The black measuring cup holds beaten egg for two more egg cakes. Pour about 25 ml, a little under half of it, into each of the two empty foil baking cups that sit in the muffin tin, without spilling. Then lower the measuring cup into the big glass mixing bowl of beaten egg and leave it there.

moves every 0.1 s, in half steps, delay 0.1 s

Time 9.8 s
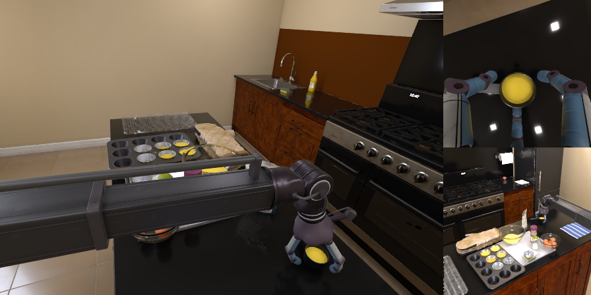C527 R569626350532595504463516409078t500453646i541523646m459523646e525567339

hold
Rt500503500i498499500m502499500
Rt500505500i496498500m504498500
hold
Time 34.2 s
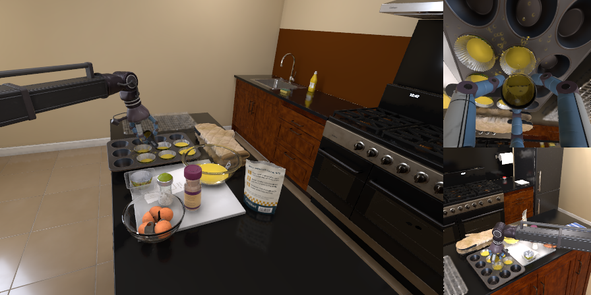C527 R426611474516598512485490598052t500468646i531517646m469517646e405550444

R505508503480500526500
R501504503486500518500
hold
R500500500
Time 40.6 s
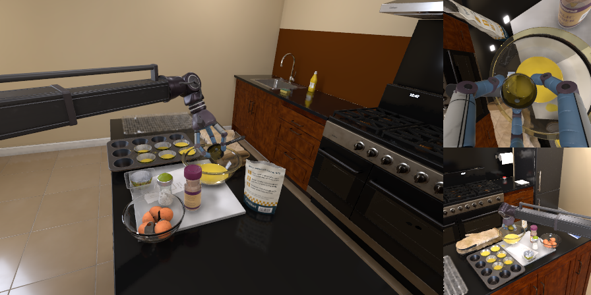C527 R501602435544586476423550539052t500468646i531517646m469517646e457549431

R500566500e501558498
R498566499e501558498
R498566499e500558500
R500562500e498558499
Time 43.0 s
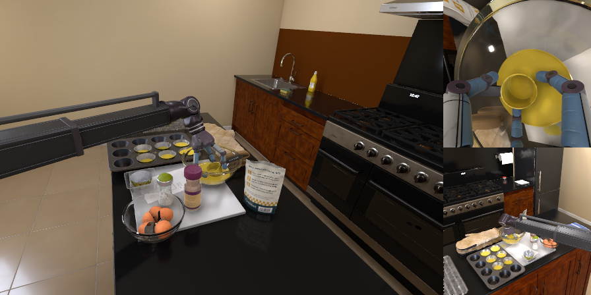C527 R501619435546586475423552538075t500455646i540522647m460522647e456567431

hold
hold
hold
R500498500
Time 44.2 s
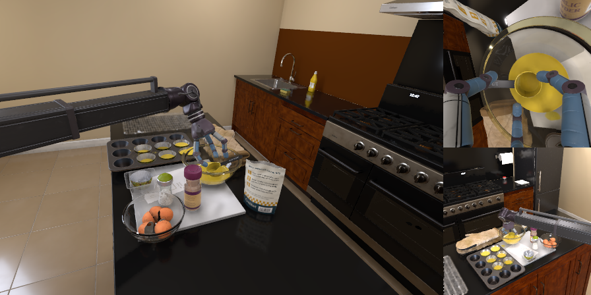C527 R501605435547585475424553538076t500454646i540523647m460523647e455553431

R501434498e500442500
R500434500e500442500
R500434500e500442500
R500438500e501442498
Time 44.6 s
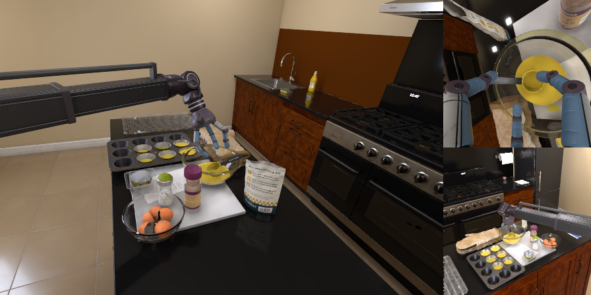C527 R501595435547585475424553538076t500454646i540523647m460523647e455543431

R500448500e506444496
R501464498e506460496
hold
hold
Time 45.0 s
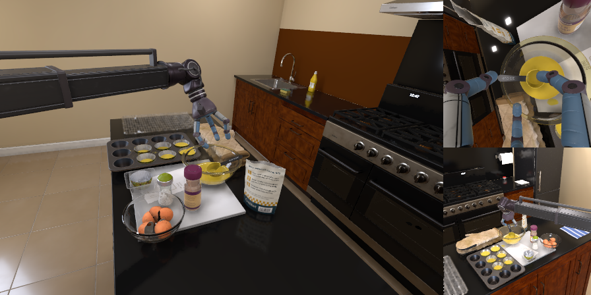C527 R501588435546586475423552538076t500454646i540523647m460523647e456536431

hold
hold
hold
hold
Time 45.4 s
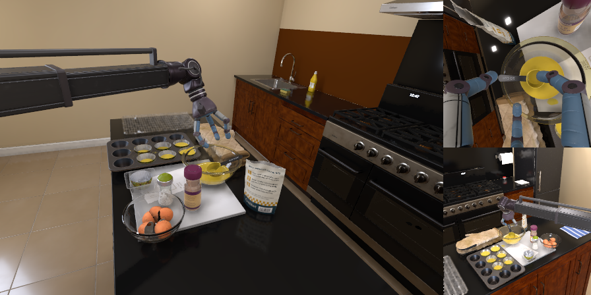C527 R501588435546586475423552538076t500454646i540523647m460523647e456536431

hold
hold
hold
hold
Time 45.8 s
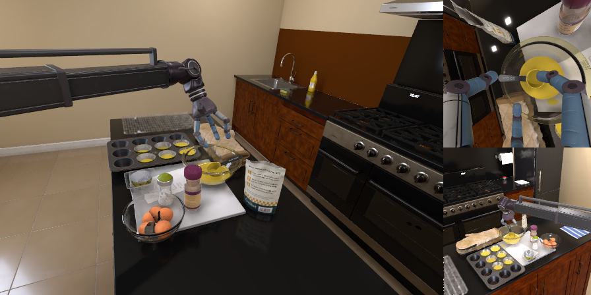C527 R501588435546586475423552538076t500454646i540523647m460523647e456536431

hold
hold
hold
hold
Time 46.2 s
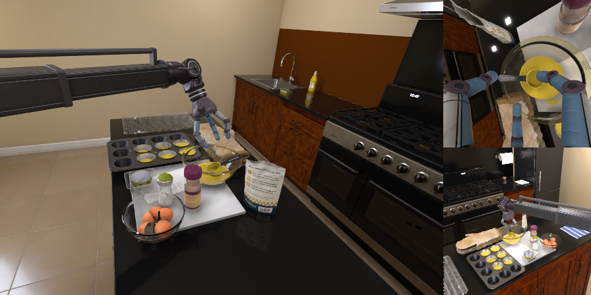C527 R501588435546586475423552538076t500454646i540523647m460523647e456536431

hold
hold
hold
hold
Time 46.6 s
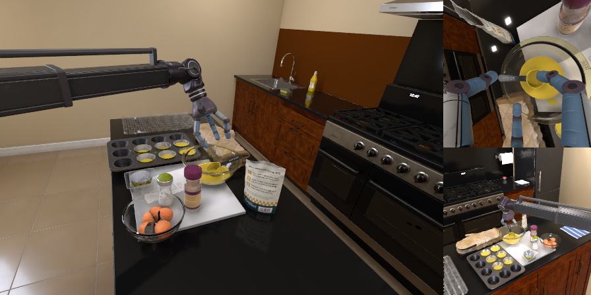C527 R501588435546586475423552538076t500454646i540523647m460523647e456536431

hold
hold
hold
hold
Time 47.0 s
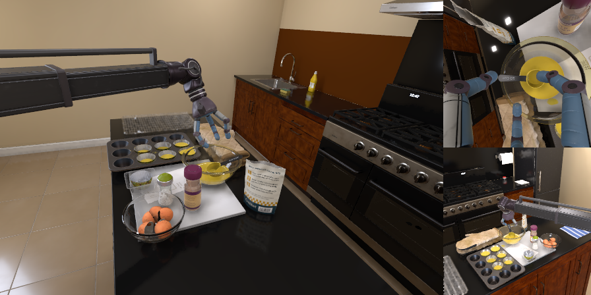C527 R501588435546586475423552538076t500454646i540523647m460523647e456536431

done
